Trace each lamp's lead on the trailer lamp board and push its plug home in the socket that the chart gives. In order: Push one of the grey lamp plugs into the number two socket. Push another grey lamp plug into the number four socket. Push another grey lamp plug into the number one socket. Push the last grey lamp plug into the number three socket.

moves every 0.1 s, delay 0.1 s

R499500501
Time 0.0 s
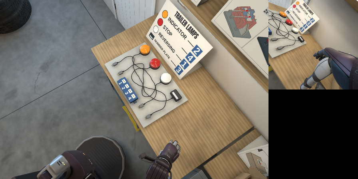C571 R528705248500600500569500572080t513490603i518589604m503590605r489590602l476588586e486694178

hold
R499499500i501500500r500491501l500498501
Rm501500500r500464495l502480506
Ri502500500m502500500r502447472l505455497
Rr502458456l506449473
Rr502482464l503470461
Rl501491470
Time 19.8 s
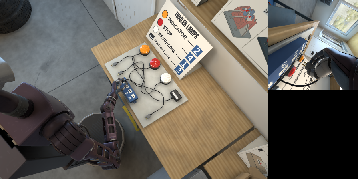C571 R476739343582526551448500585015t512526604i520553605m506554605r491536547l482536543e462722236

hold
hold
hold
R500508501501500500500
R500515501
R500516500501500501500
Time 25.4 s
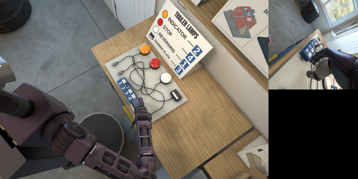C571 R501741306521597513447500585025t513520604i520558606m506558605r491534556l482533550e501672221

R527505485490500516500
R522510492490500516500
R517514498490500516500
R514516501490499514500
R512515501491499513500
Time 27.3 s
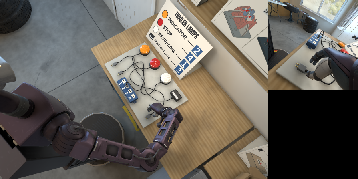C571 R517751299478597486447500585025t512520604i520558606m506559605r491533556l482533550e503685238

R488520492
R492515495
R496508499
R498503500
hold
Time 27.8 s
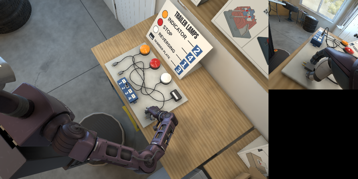C571 R513758296478597487448500586031t512517604i520562606m505561605r491533556l482533550e501687237

hold
Rt500506500i500494499m500496500
hold
Rt500505500i500495500m500496500
Rt500504500i500497500m500496500
Rt500504500i500496500m500496500
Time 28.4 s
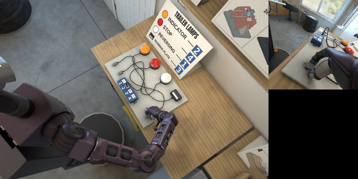C571 R513758296478597487448500586021t513523604i520556605m505557605r491533556l482533550e501688237

Rt500504500i500496500m500496500
Rt500501500i500501500m501500500
Rt501512496i500496498m500496498r500500499l501500499
Rt502522492i499490497m500491496r500500497l501500498
Rt503528487i498486495m499487494
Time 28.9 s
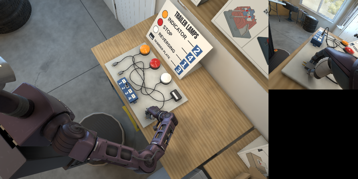C571 R513758296478597487448500586015t513527604i520554605m505555605r491533555l482533549e501687237

Rt503526488r500500497l500500498
Rt503526488i498485495m499486494l500500498
Rr500500498
Rr500500498l501500498
R499497500500500499500
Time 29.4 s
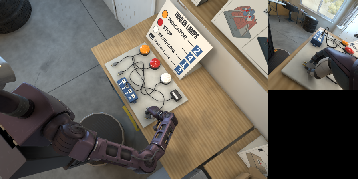C571 R513758296478597487448500586014t513527604i520554605m505555605r492533551l482533546e501688237

R498490500502500496500r500500498l500500498
R496483499505500492500
R493477498507500489500
R489476499509500487500r500501499l500501499
R485479501509500485500
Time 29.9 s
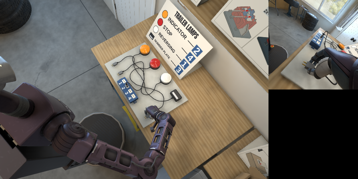C571 R511750296493600495448500586014t513527604i520554605m505554605r492533549l482534544e501679226

R481483504510500485500
R479485505510500485500
R479486505510500485500r500501499l500501499
R478486505510500485500
R478487505510500485500
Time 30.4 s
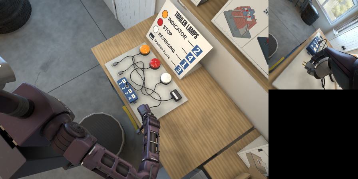C571 R502742299521597512449501586014t513527604i520554605m505554605r492535548l481535543e500668217

R479489508510499485500
R480492511510499485500r500501499
R482494514510499484500
R484496516510500484500
R485497517511500484500e492525501
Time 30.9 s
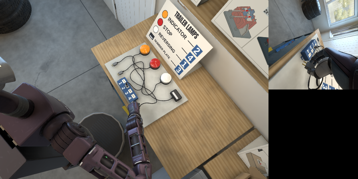C571 R493738305546585528448500585014t513527604i520554605m505554605r492536547l481535543e497672215

R486497517511500484500
R486497518510500484500
R485497518510500483500
R485497517510500484500
R487498517510500484500
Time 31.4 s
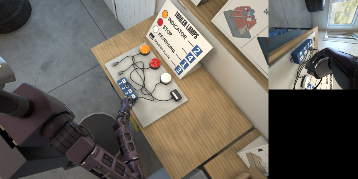C571 R487736314567562541448500585014t513527604i520554605m505554605r492536547l481535543e490689216

R492502518510500484500
R497506519510500484500
R501508519509500485500
R502508517508500486500
R503507515507500489500
